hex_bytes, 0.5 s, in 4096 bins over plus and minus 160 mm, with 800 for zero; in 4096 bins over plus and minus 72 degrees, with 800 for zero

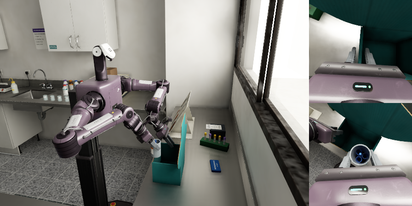R -10 615 1032, 56 80 22, 36 0 -93, 54. L 89 708 1193, 55 82 -14, -24 0 -97, 28. Base. Camera 837, -1 34 94, 100 3 0

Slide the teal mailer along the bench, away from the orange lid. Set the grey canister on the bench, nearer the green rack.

B6943C98A8378057B49A68ED41457F82B7C7794BE6800800800
